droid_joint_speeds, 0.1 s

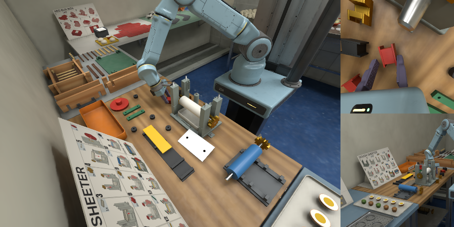R joints 38 51 16 103 -20 58 11, 469 -177 22, -27 30 -91, 75 66 0, 42. Torso joints 541. Base. Camera 815 343 539, -41 -59 -70, -78 62 -6

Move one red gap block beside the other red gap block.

[0.00, 0.00, 0.00, 0.00, 0.00, 0.00, 0.00, 0.97, 0.000, 0.000, 0.000, 0.00]
